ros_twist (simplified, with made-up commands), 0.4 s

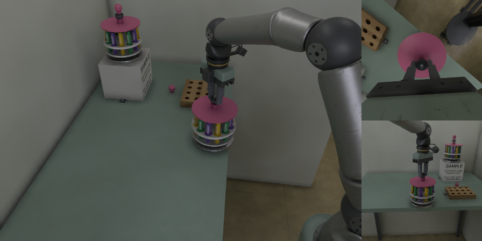R 410 -372 179, 0 0 -100, -68 74 -1, 31. Base. Camera 378 486 767, 13 -77 -62, -99 -15 -2

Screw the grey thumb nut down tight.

twist: {linear: {x: -0.001, y: 0.000, z: 0.000}, angular: {x: -0.01, y: -0.02, z: -2.05}}
gripper: {position: 0.023}
cmd_vel: {linear: {x: 0.000, y: 0.000}, angular: {z: 0.000}}
